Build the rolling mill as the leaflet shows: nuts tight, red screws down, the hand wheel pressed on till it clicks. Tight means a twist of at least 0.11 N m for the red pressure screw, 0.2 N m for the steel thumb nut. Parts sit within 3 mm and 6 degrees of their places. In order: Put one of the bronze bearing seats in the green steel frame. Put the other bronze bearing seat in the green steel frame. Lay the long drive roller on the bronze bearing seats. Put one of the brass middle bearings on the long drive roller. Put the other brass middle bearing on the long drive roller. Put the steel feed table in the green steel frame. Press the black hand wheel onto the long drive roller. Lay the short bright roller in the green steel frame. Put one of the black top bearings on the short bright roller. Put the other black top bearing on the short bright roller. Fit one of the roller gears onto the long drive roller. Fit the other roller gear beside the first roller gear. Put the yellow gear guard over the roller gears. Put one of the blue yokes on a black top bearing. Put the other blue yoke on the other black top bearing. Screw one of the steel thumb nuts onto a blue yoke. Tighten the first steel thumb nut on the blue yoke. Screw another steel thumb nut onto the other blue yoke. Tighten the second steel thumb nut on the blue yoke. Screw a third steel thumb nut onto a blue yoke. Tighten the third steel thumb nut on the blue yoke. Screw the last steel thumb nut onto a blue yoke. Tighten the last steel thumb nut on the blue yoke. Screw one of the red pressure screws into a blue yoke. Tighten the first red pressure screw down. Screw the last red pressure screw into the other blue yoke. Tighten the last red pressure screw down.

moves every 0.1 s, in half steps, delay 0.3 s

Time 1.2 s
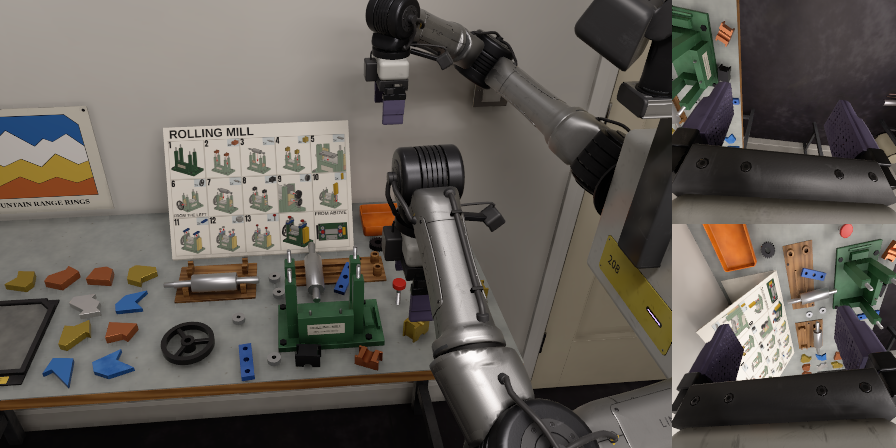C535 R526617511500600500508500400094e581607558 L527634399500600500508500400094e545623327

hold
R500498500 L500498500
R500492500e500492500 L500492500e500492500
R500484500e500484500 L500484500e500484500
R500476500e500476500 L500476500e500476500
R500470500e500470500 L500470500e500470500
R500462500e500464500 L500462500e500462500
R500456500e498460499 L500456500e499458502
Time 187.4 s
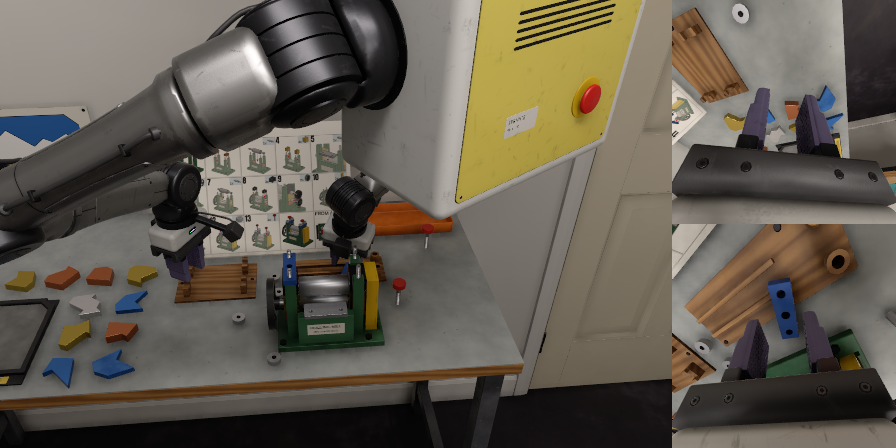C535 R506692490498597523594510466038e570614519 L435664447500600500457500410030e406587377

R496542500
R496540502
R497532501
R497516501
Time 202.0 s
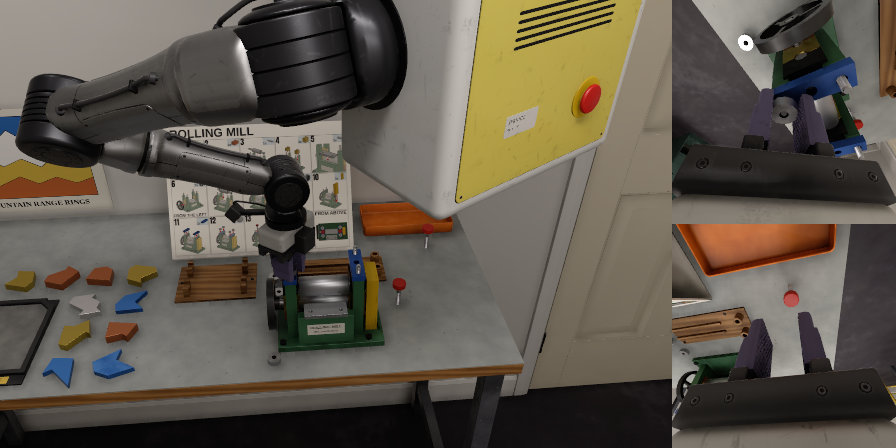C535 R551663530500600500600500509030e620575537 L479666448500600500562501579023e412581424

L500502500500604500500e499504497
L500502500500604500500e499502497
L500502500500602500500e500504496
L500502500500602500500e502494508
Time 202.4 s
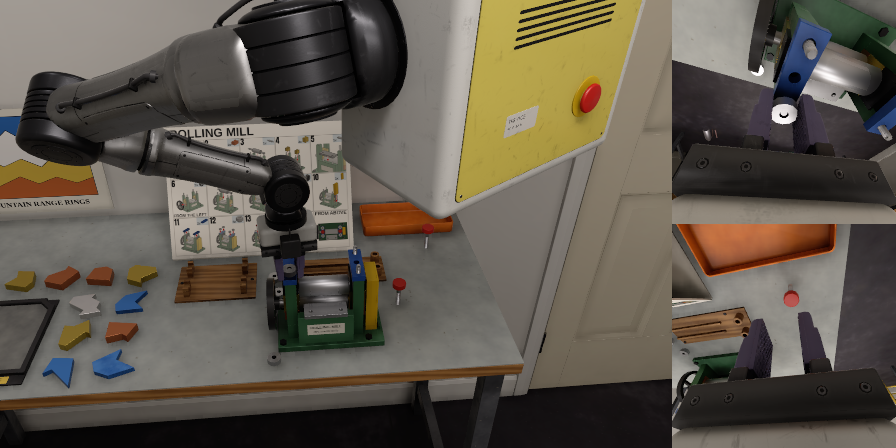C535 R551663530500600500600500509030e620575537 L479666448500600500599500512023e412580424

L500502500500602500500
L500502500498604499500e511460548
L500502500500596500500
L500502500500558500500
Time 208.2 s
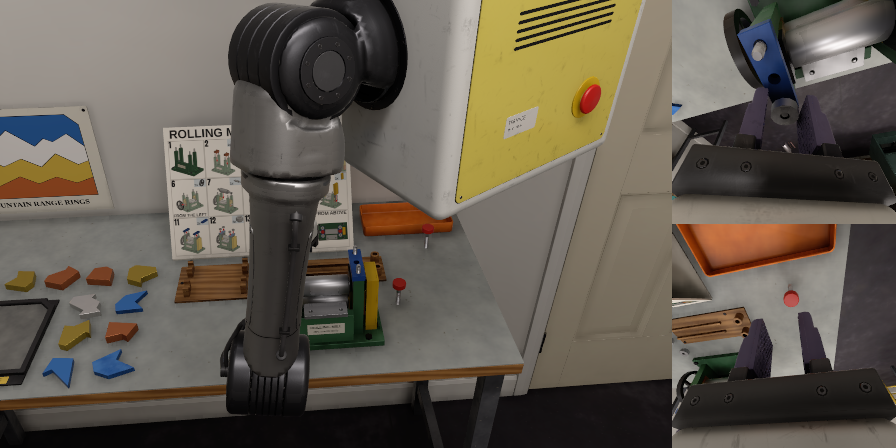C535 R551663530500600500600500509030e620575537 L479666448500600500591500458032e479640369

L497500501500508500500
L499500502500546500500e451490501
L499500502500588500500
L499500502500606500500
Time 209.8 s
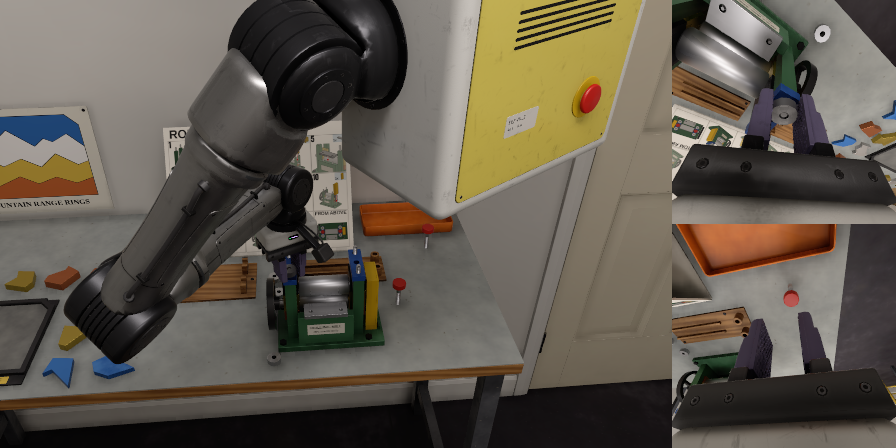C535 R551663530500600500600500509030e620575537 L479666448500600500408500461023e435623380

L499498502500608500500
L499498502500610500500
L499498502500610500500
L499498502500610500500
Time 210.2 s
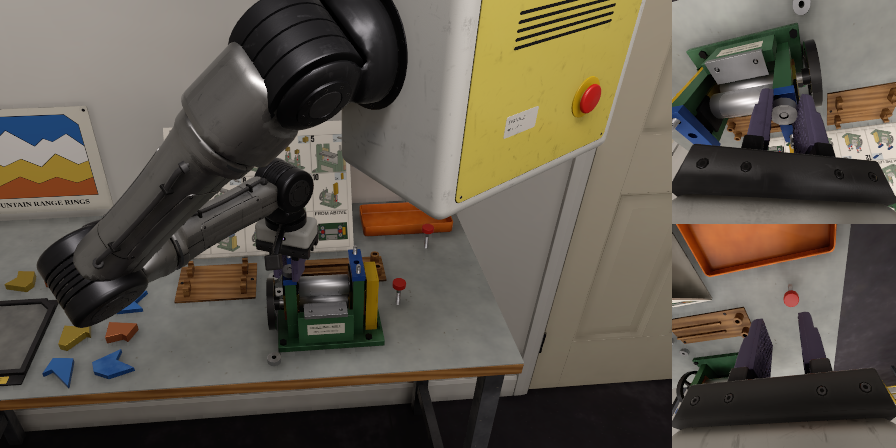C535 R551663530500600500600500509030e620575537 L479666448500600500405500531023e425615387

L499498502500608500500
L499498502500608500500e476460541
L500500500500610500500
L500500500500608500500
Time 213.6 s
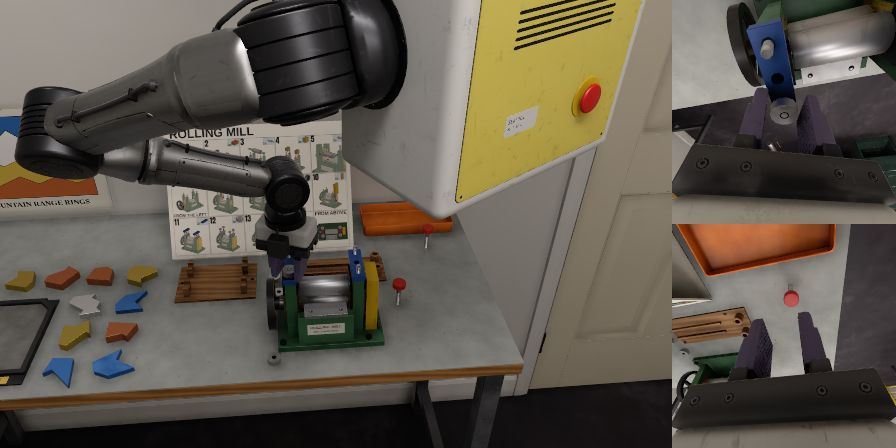C535 R551663530500600500600500509030e620575537 L479666448500600500598500480032e411585419

L502500501502392501500
L500500500502392501500
L500500500500392500500
L500502500500392500500
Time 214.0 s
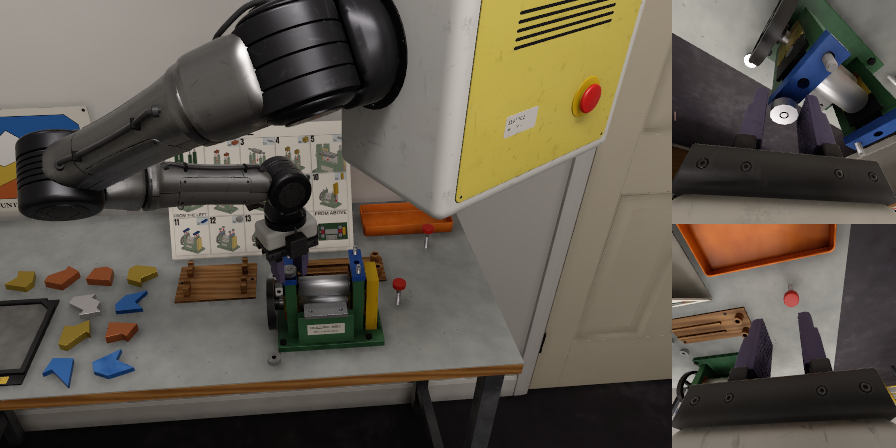C535 R551663530500600500600500509030e620575537 L479666448500600499581501558032e413594409

L500502500500392500500
L501500498500392500500
L500500500502392501500
L500500500500392500500
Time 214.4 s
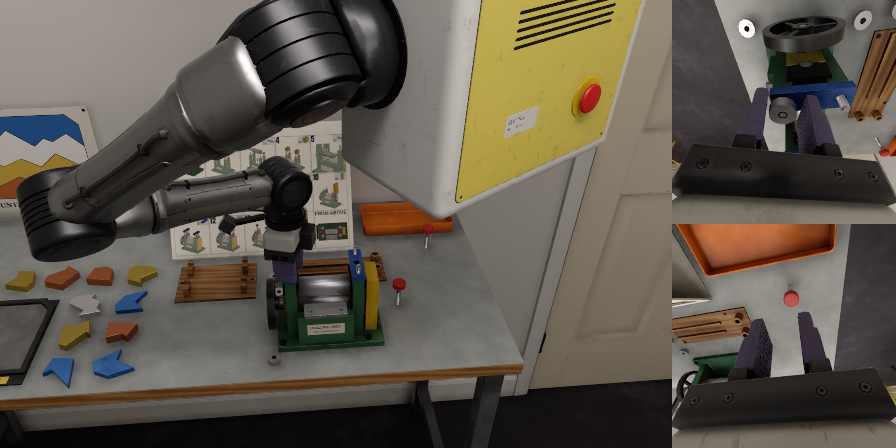C535 R551663530500600500600500509030e620575537 L479666448500600500511500599032e416603400

L500500500500392500500
L500500500499392502500e528530472
L500500500499390502500
L500502500502390501500
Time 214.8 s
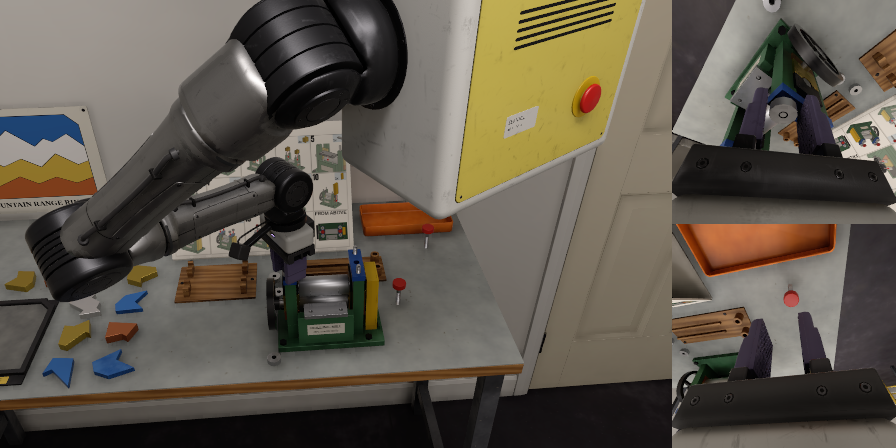C535 R551663530500600500600500509030e620575537 L479666448500600500434500575032e421611391

L502502501502392501500
L502500501500392500500
L500500500500392500500
L501500498500392500500e546532473
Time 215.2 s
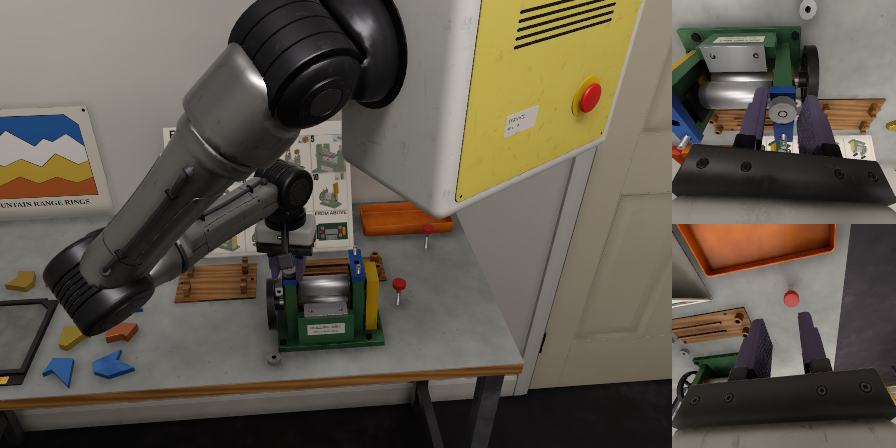C535 R551663530500600500600500509030e620575537 L479666448500600499401500512032e429618384

L500500500500392500500
L499500502502392501500
L501500498501392503500
L501500498499392502500e569530477
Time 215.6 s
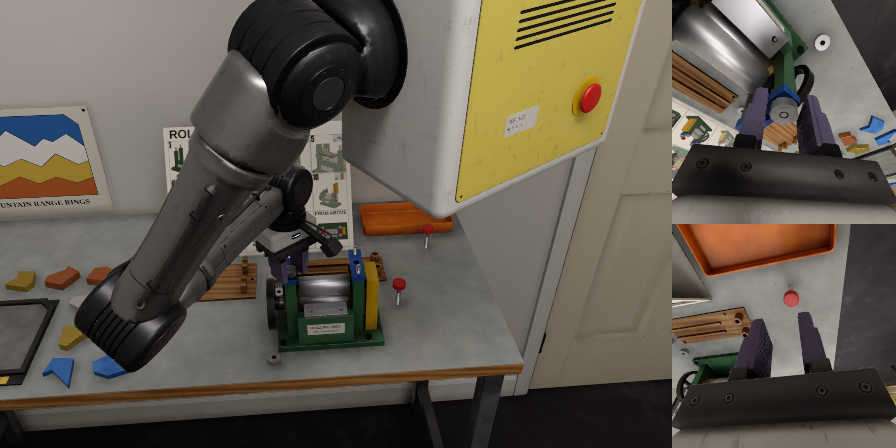C535 R551663530500600500600500509030e620575537 L479666448500600499431500427032e439625378

L499500502500392500500
L499500502502392501500
L503502499502392501500e587526486
L503500499500392500500
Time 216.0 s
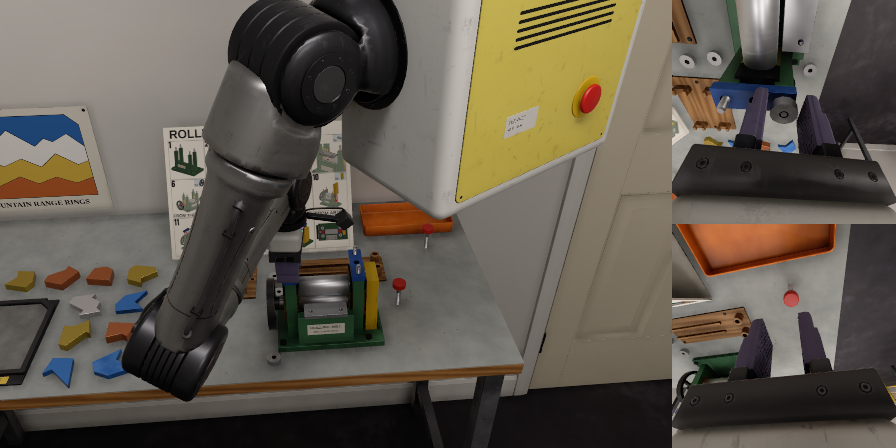C535 R551663530500600500600500509030e620575537 L479666448500600499508499400032e453633372

L499500502499400502500
L500500500499438502500e571510502
hold
hold
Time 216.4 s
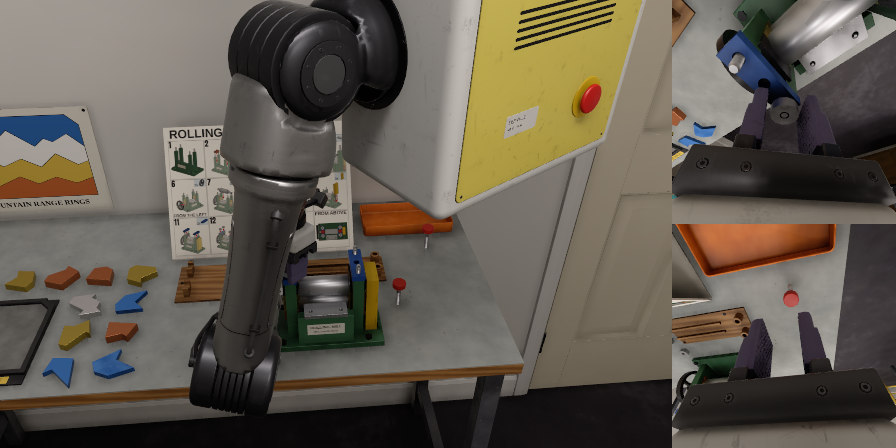C535 R551663530500600500600500509030e620575537 L479666448500600500579499438032e472638369

hold
hold
hold
L500500500500500500468
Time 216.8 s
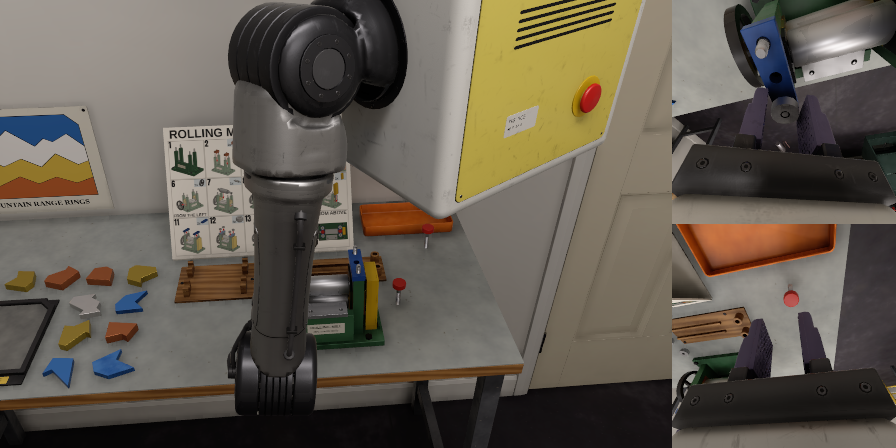C535 R551663530500600500600500509030e620575537 L479666448500600499593500462032e481640369

hold
hold
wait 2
L499500502
L499500502502524501500
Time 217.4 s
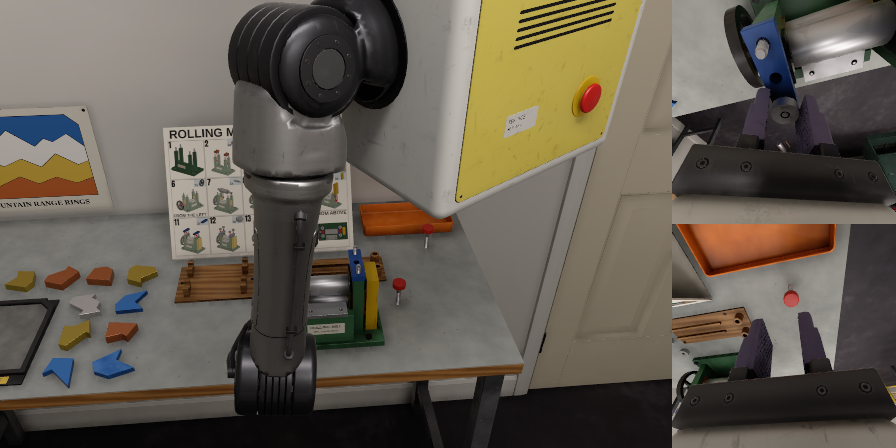C535 R551663530500600500600500509030e620575537 L479666448500600499592500462029e481640369

L499500502502564501500
L499500502500592500500e415486504
L499500502500602500500
L499500502500604500500
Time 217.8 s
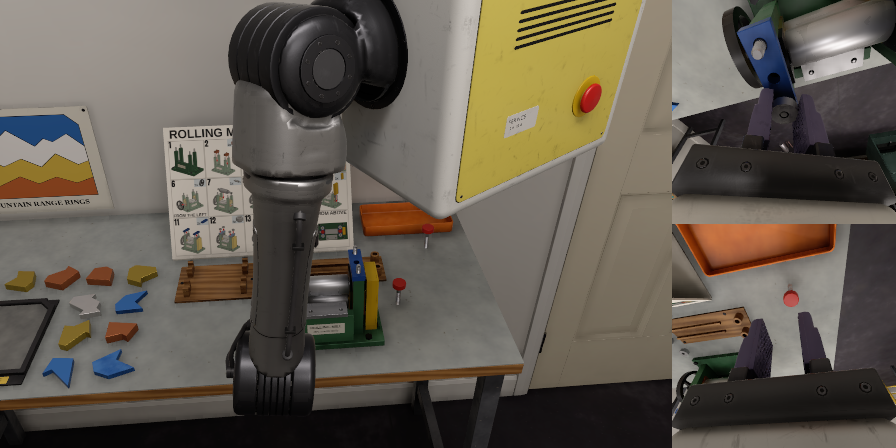C535 R551663530500600500600500509030e620575537 L479666448500600499592500460023e480639369

L499500502500604500500e415472515
L501500503500604500500
L501500503500604500500
L500500500500602500500
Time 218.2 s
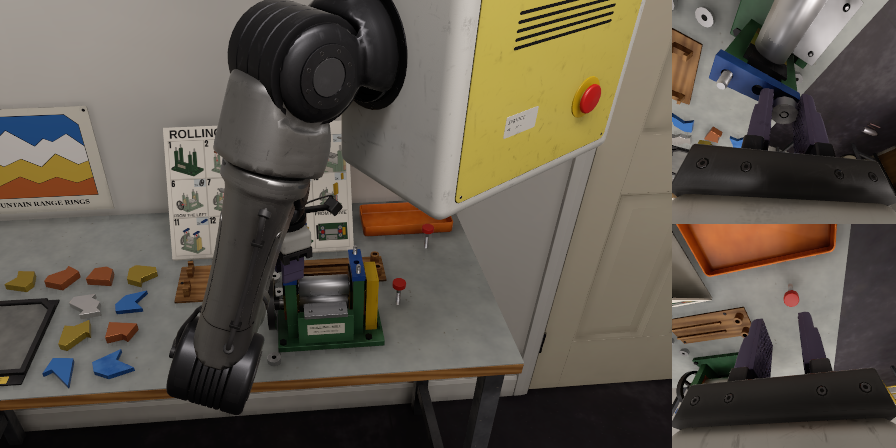C535 R551663530500600500600500509030e620575537 L479666448500600500545500411023e461636370

L500500500500602500500e436466527
L500500500500604500500
L500500500500604500500
L500500500500602500500
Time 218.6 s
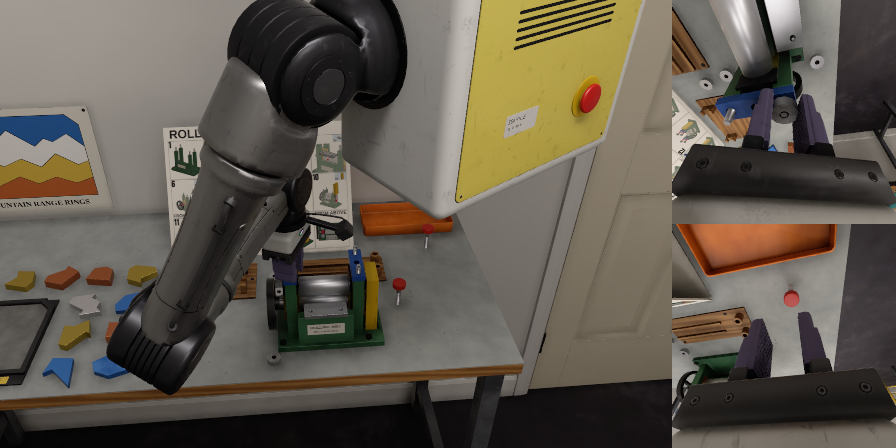C535 R551663530500600500600500509030e620575537 L479666448500600500460500408023e446629374

L500500500500602500500
L500500500499602502500
L500500500499602502500
L500500500500602500500e461464535
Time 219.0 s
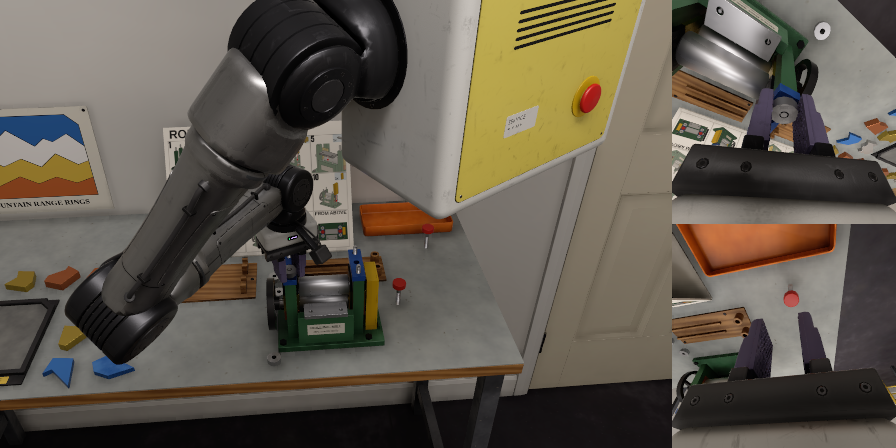C535 R551663530500600500600500509030e620575537 L479666448500600500407500464023e434622380

L500500500500604500500
R500500500 L500500500499602502500
L500500500499602502500
L500500500500602500500
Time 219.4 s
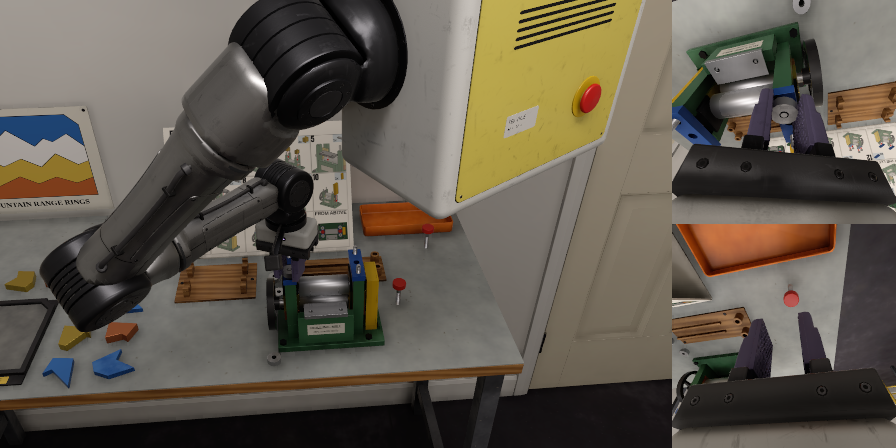C535 R551663530500600500600500509030e620575537 L479666448500600500409500541023e425615387

L499500502500602500500
L499500502500602500500
L499500502500602500500
L499500502500602500500
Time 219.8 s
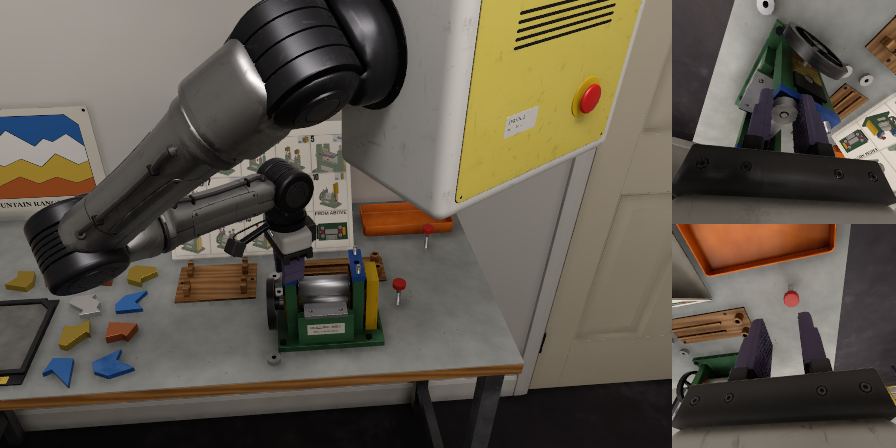C535 R551663530500600500600500509030e620575537 L479666448500600500464500593023e419608394

L499500502500602500500
L499500502500604500500
L499500502500602500500e487460546
L499500502500602500500
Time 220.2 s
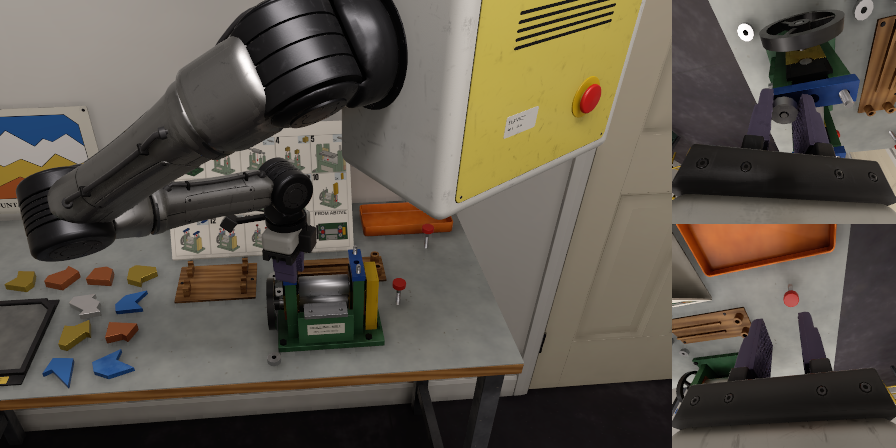C535 R551664530500600500600500509030e620575537 L479666448500600500532500595023e415601402

L499500502500602500500
L499500502500602500500
L499500502500602500500
L499500502500582500500
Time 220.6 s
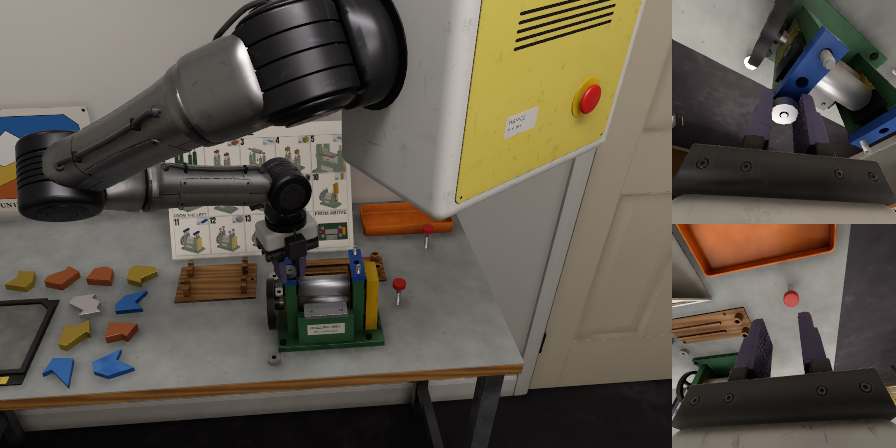C535 R551664530500600500600500509030e620575537 L479666448500600500593500536023e412592411

L500500500500540500500
hold
hold
L500500500499502502515
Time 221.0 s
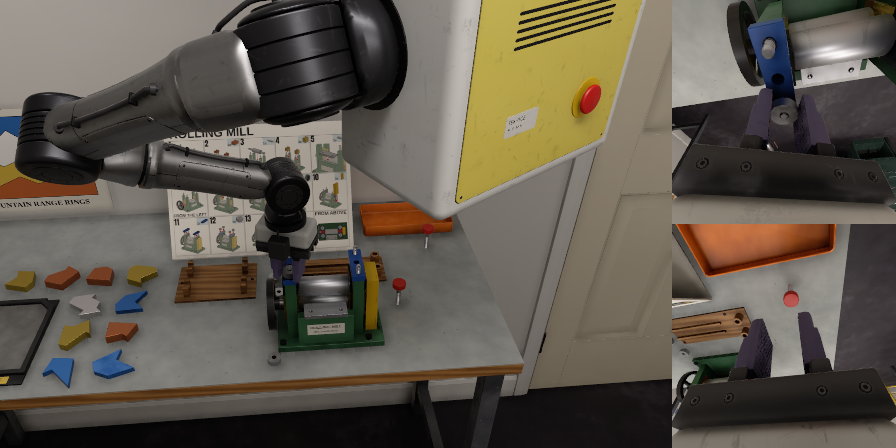C535 R551663530500600500600500509030e620575537 L479667448500600500594500467026e411584420

L500500500499502502506
hold
hold
hold
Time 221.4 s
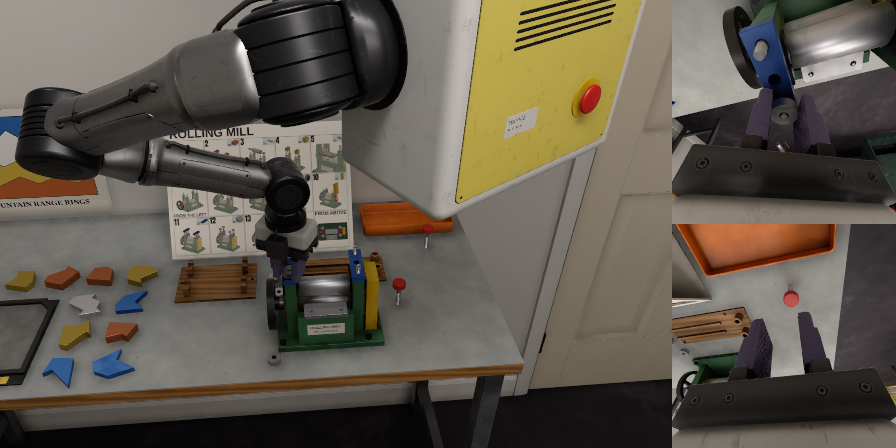C535 R551663530500600500600500509030e620575537 L479667448500600499593500462025e412584421

hold
hold
hold
hold
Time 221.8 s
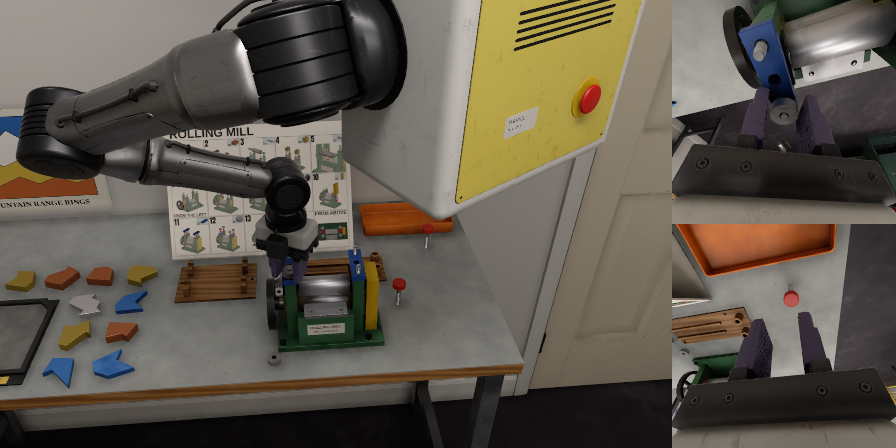C535 R551663530500600500600500509030e620575537 L479667448499600499592500462031e412584421

L500482500500500500509
L499464502500496500500
L495450516500480500500
L492448530500462500500
L488466544500444500500
L483488553500430500500
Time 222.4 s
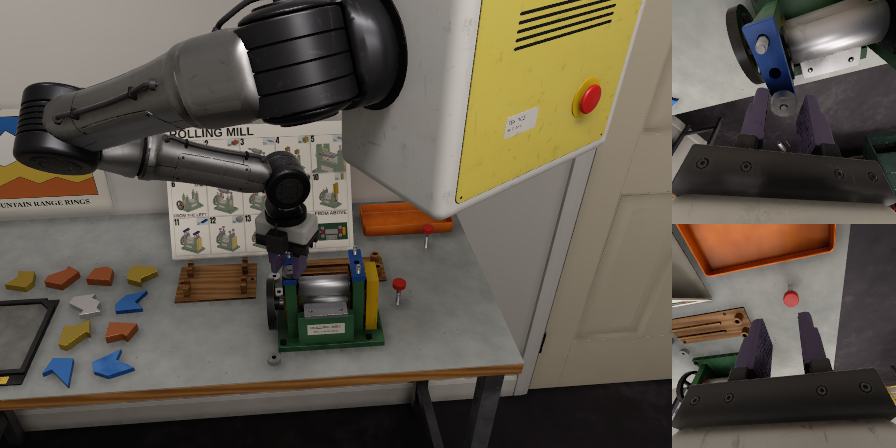C535 R551663530500600500600500509030e620575537 L479664448499600499593500462031e411582421

L484500555500424500500
L483500557502424501500
L483500557502424501500
L483502557500424500500
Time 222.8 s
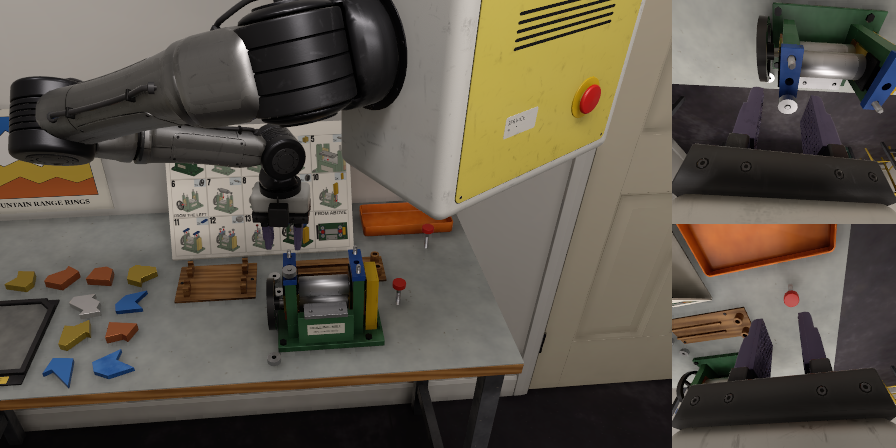C535 R551663530500600500600500509030e620575537 L476655457500600499600500503040e410580420

L485512558500424500500
L485526558502424501500
L483550557502424501500
L481574556502424501500
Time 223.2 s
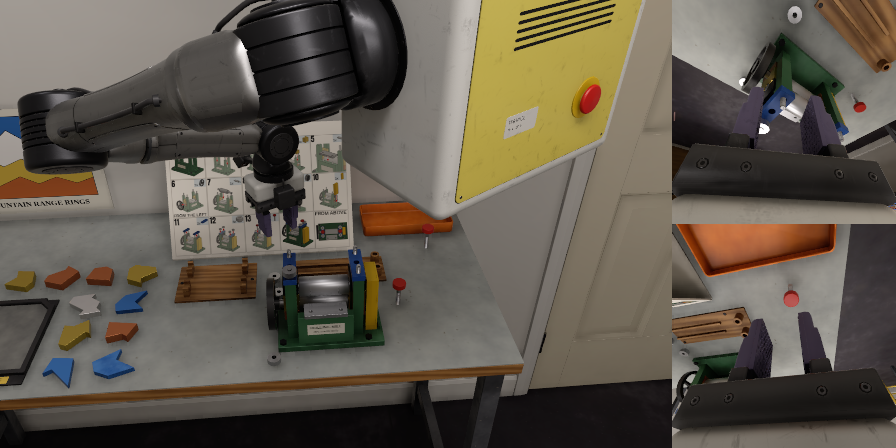C535 R551663530500600500600500509030e620575537 L473655468500600499586501552040e412584421

L486594552502430501500
L486608548500436500500
L489604540503448499500
L492592530502460501500
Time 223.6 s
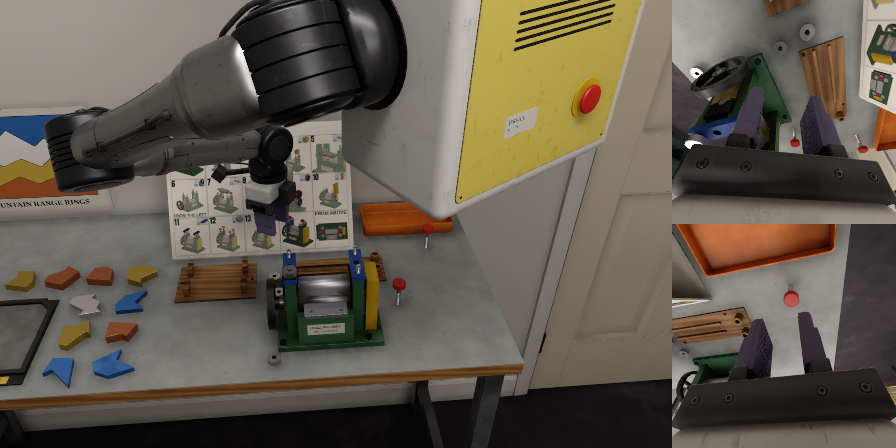C535 R551663530500600500600500509030e620575537 L469666483500600499536501593040e418593424

L495570516502478501500
L499548506
L497522501502500501500
L500506500
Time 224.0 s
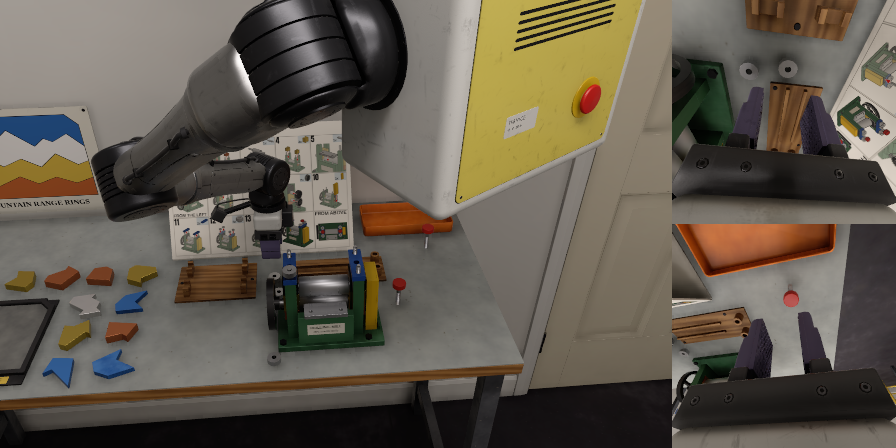C535 R551663530500600500600500509030e620575537 L466688491500600499495501600040e430606428

hold
hold
L501516498e506500506
L501532498
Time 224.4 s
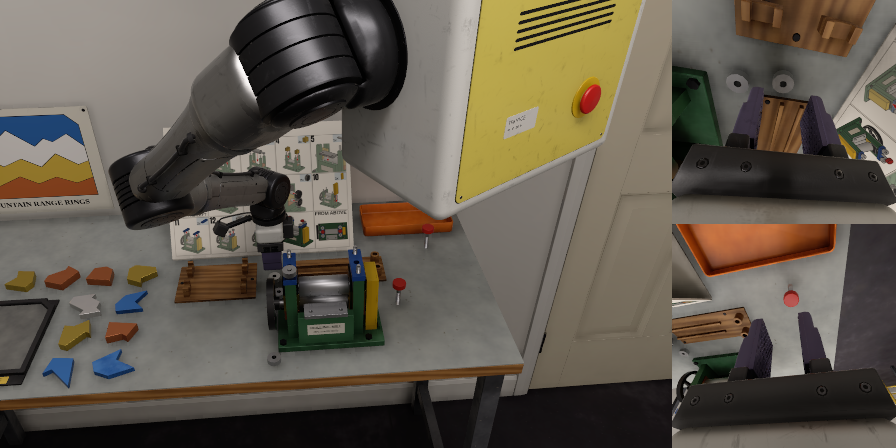C535 R551663530500600500600500509030e620575537 L466694492500600500492500600040e434609428

L501540498
L499542497
L501538498
L500532500
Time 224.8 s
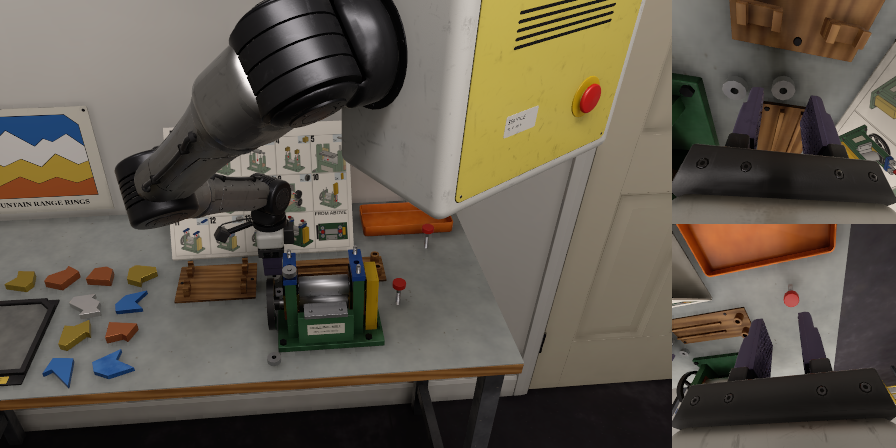C535 R551663530500600500600500509030e620575537 L466699492500600500492500600040e435610429

L500518500
L500504500
hold
hold
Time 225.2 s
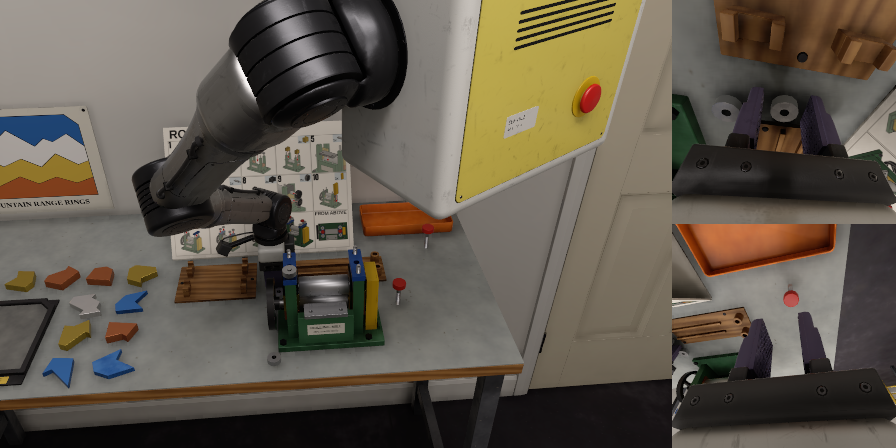C535 R551663530500600500600500509030e620575537 L466707492500600500492500600040e441613430

L500500500500500500460
hold
hold
hold
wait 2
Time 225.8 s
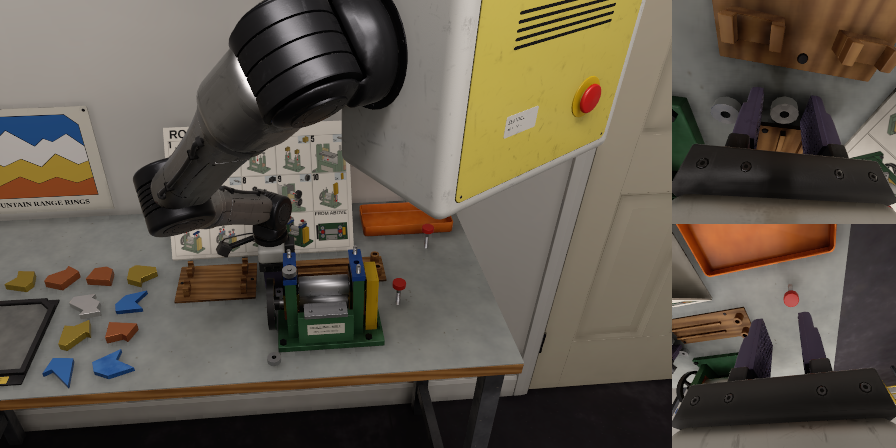C535 R551663530500600500600500509030e620575537 L466707492500600500492500600040e441614430

hold
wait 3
L500484500
L501464498
L502440497500494500500
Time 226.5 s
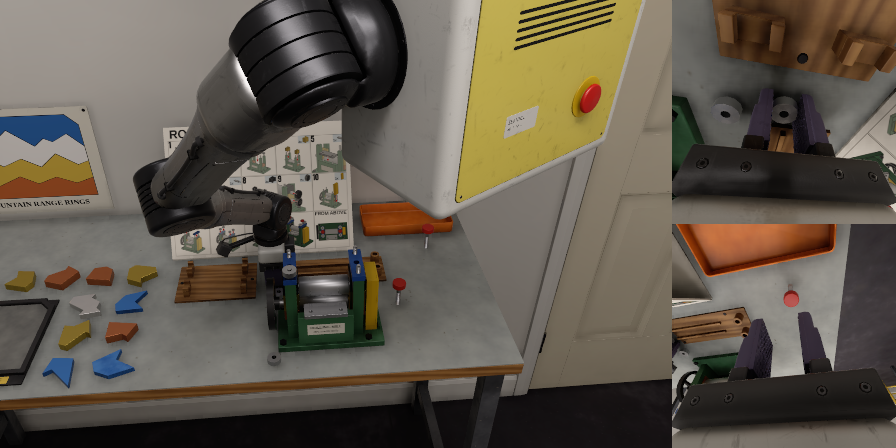C535 R551663530500600500600500509030e620575537 L466707492500600500492500600023e441614430

L508420493500482500500
L519404483500462500500
L530396471498442499500e459478471
L536392466498432499500
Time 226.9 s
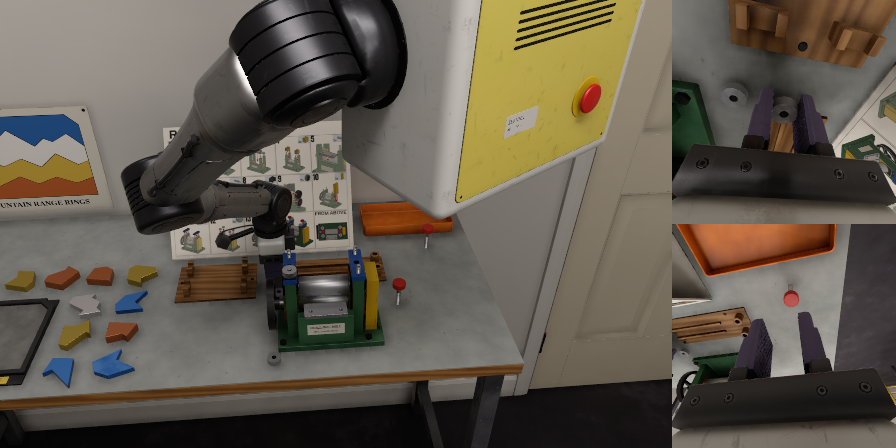C535 R551663530500600500600500509030e620575537 L466701491500600500491500600023e436611428

L536394466498430499500
L540408463498428499500
L540424463498426499500
L540444463500426500500
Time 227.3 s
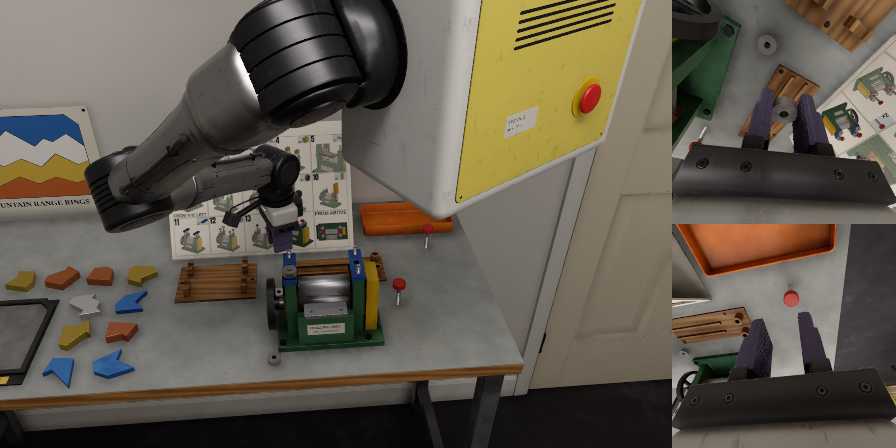C535 R551664530500600500600500509030e620575537 L472677486500600501453499588023e427606422

L540462463500424500500
L542478464498424499500
L542488464498426499500
L540496463500426500500
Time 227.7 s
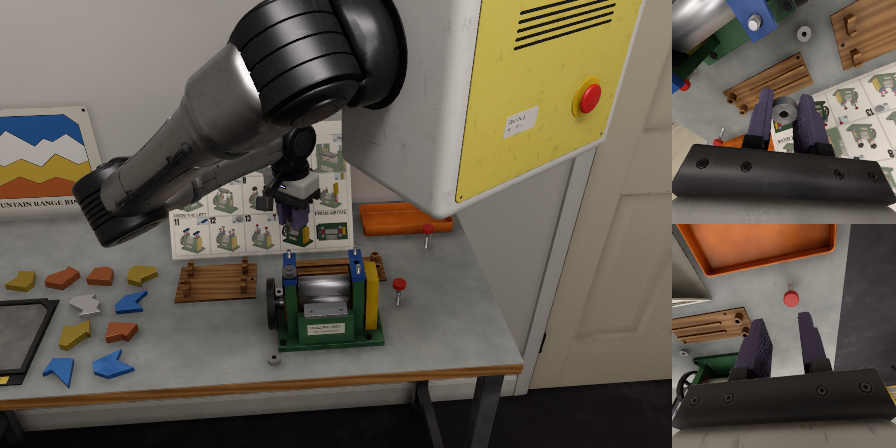C535 R551663530500600500600500509030e620575537 L481659478500600501414499550023e427609417

L540500463500426500500e536540470
L540500463500426500500e540540470
L539500465500426500500e545542466
L540502463500426500500e552542463
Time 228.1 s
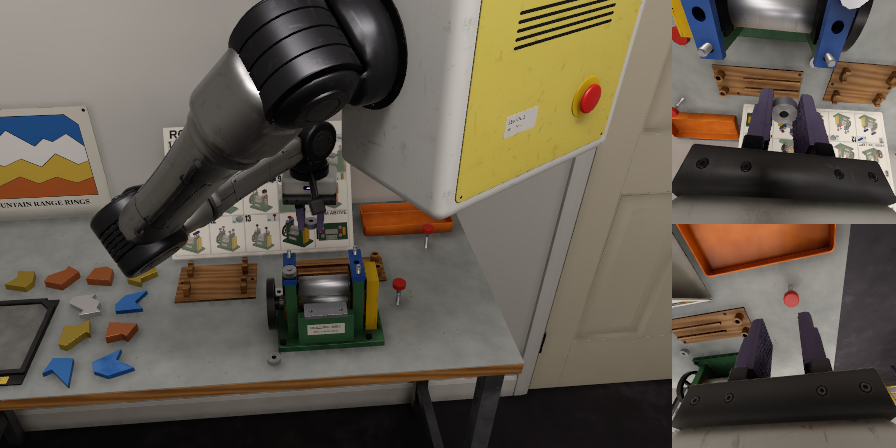C535 R551663530500600500600500509030e620575537 L488656471500600500400500502023e434618411

L540500463500426500500e555542460
L540500463500424500500e559540458
L540502463500426500500
L537504464500428500500
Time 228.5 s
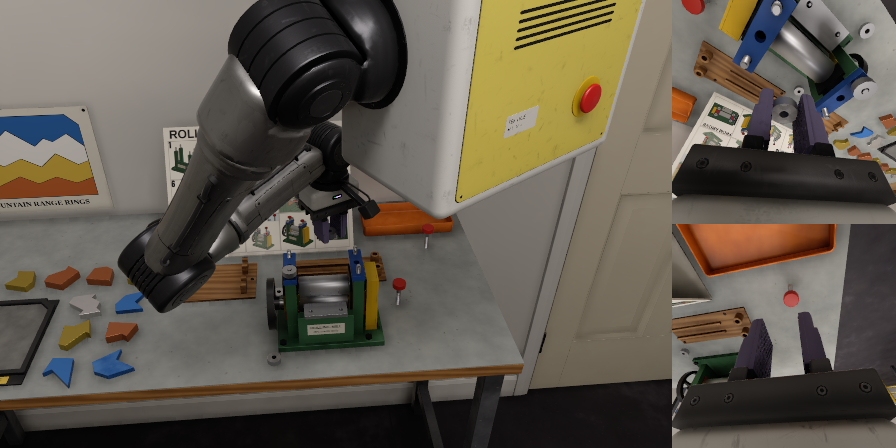C535 R551663530500600500600500509030e620575537 L498656462500600500418500442023e444627404

L535510467500434500500
L522522478500458500500
L509528492500482500500
L500518500
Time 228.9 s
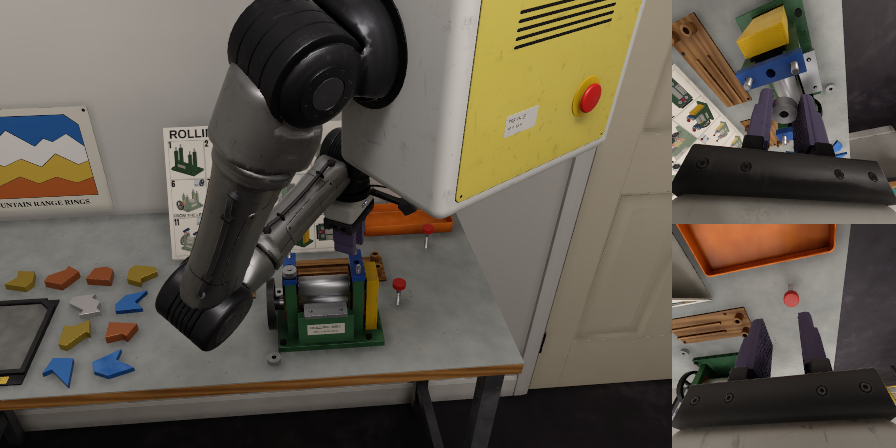C535 R551663530500600500600500509030e620575537 L506656455500600500456500410023e457635394

L500506500
hold
hold
L500506500
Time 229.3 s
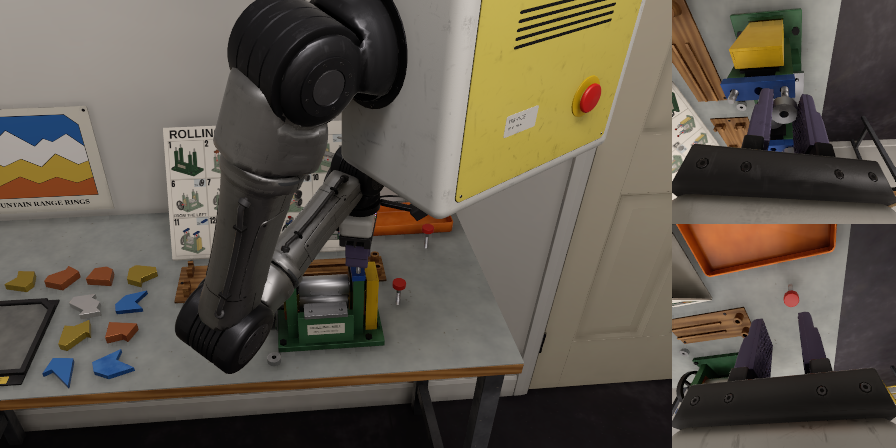C535 R551663530500600500600500509030e620575537 L510661451500600500482500402023e463637388

L501510498
L501514498
L500514500501500498500e492498498
L500514500
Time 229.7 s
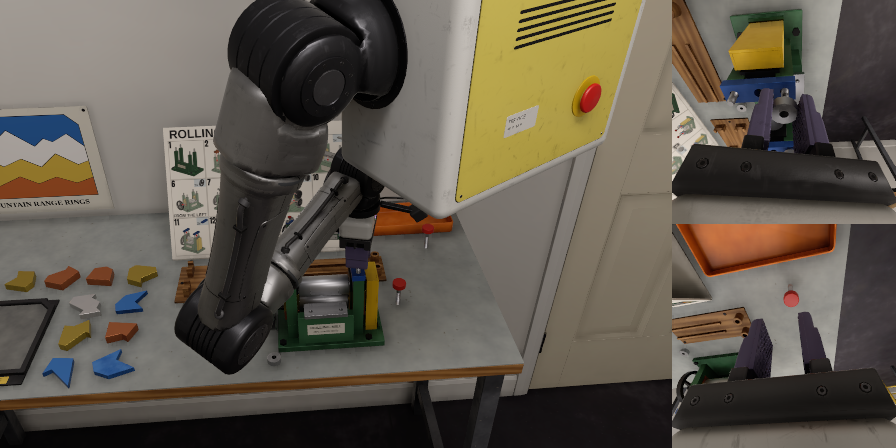C535 R551663530500600500600500509030e620575537 L510662451500600500482500402023e463637388

L500514500
hold
hold
L500502500500544500500
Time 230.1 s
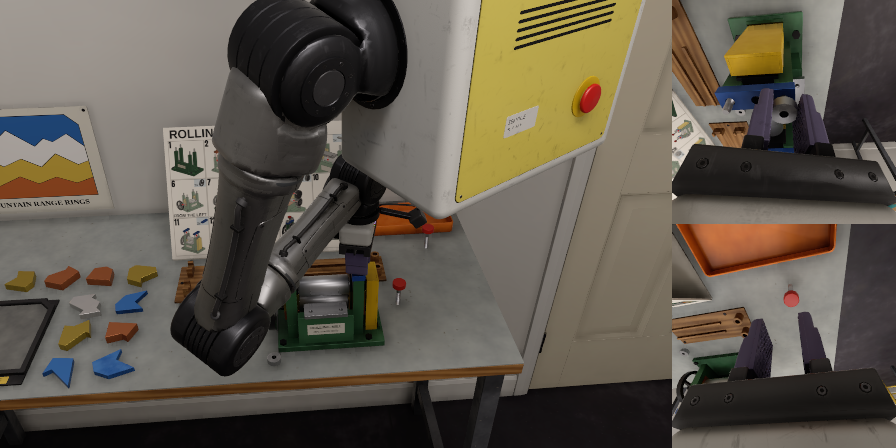C535 R551663530500600500600500509030e620575537 L510665451500600500482500402024e462637387

L500502500500588500500
L500502500500602500500e437472549
L500502500502602501500
L500502500502602501500
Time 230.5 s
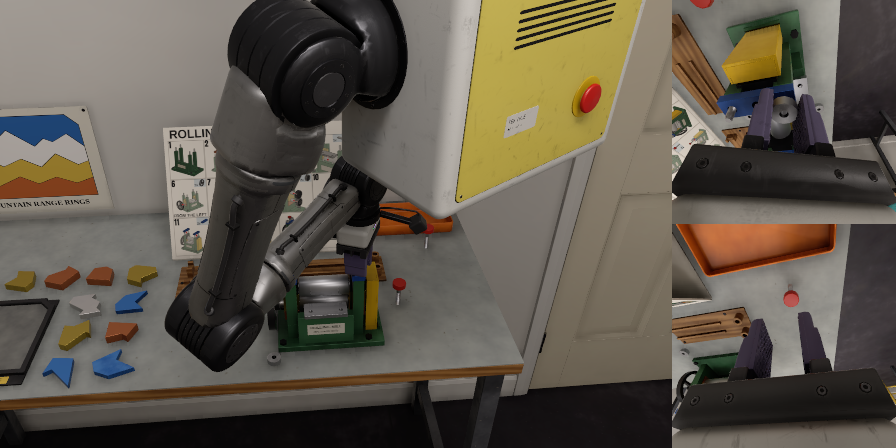C535 R551663530500600500600500509030e620575537 L510665451501600500460500408023e460636388

L500502500500602500500e450464554
L500502500500604500500
L500502500502604501500
L500502500502602501500
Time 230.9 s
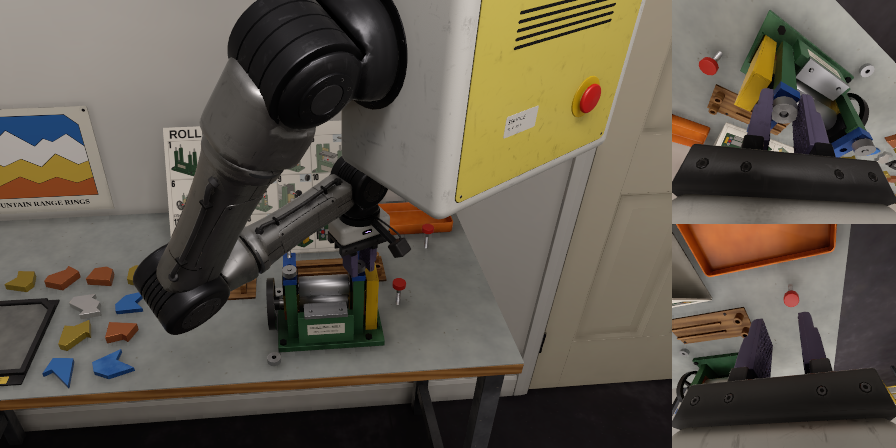C535 R551664530500600500600500509030e620575537 L510665451501600500407501462023e448630399

L500502500500602500500
L500502500500602500500e471454557
L500502500502604501500
L500502500502602501500
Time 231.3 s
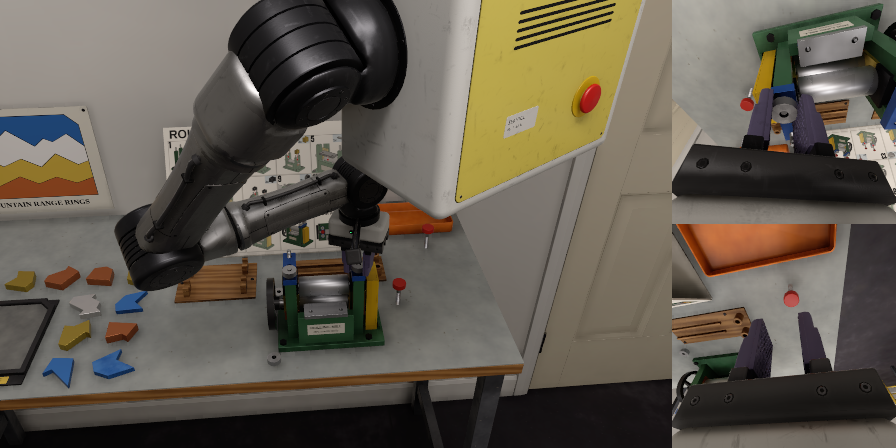C535 R551663530500600500600500509030e620575537 L510665451501600500408501539023e439622410

L500502500502602501500
L500502500502602501500
L500502500502602501500
L500502500502602501500e497446561
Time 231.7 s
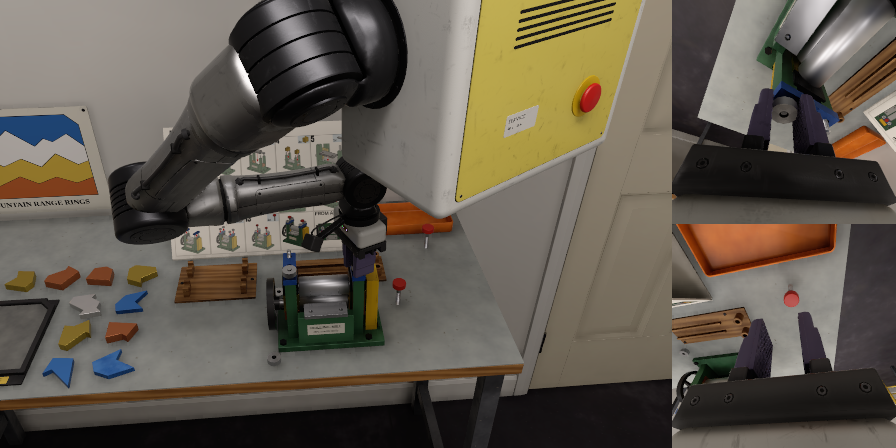C535 R551664530500600500600500509030e620575537 L510665451501600500462500592023e433612423

L500502500502602501500
L500502500502602501500
L500502500502602501500
L500502500502602501500
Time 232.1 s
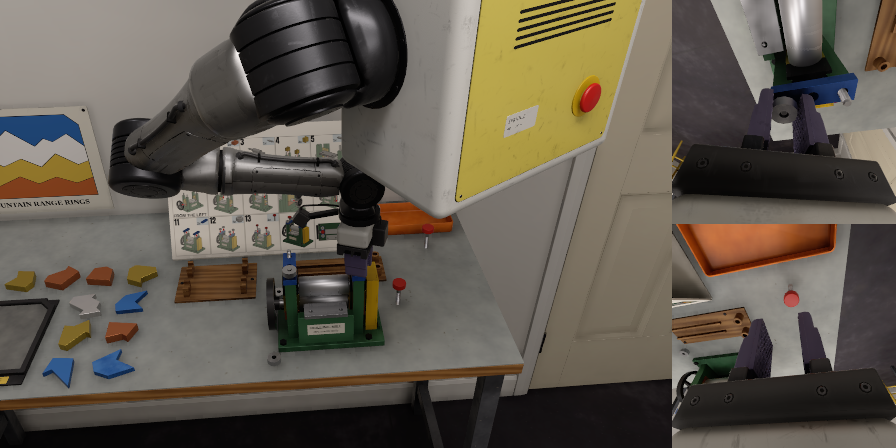C535 R551663530500600500600500509030e620575537 L510666451501600500539500592023e432601435

L500502500500602500500
L500502500500602500500e515466534
L500502500502602501500e506492510
L500502500502602501500e500502500
